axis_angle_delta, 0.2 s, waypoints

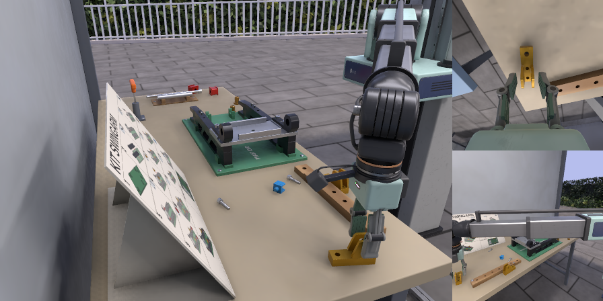R 648 628 847, 0 -1 -100, -28 -96 1, 42. Base. Camera 1010 989 1237, -28 -86 -43, -95 32 -3

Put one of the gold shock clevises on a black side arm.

position: 0.0 0.0 -1.1
base: 0.0 0.0 0.0
